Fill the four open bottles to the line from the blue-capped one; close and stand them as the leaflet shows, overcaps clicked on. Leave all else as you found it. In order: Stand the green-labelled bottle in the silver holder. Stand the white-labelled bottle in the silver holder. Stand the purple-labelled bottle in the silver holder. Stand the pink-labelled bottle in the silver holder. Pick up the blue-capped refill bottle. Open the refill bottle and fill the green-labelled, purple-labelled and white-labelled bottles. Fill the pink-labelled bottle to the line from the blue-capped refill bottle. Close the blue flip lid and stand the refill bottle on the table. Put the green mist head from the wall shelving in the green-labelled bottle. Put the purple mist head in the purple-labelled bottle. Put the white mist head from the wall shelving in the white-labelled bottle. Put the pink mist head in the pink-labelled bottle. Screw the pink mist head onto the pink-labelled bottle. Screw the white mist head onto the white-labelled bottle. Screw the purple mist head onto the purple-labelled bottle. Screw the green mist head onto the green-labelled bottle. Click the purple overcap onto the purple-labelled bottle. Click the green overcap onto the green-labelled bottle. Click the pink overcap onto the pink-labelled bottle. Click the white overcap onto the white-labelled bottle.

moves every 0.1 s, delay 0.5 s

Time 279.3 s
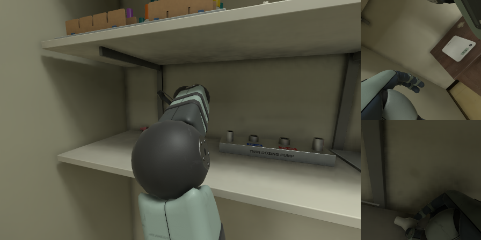C510 R490534402450579537559500581007t512524604i513551605m506537554r492534549e496518294 L443603247500600500475500403066t512500604i520421606m505421605r492466555e439526158 E430510

R501500498
hold
hold
hold
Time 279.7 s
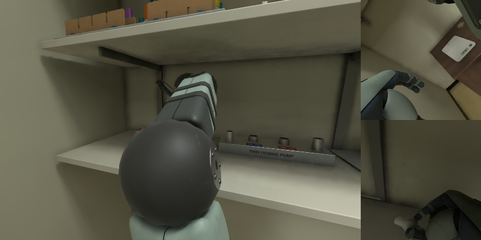C510 R491527388450579537559499581007t512524604i513551605m506538553r492535547e495516283 L443603247500600500475500403066t512500604i520421606m505421605r492466555e439526158 E430510

B500500501
B496506511
B489516528
B482526544
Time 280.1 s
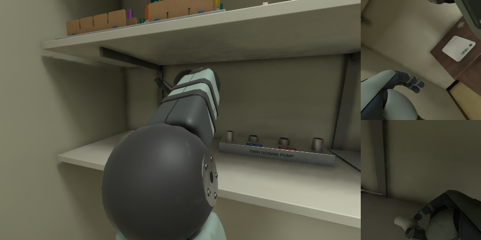C510 R491527384451579537559499581007t512524604i513551605m506538552r492536547e494516280 L443603247500600500475500403066t512500604i520421606m505421605r492466555e439526159 E430510

B478532554
B478532554
B483526545
B489517529
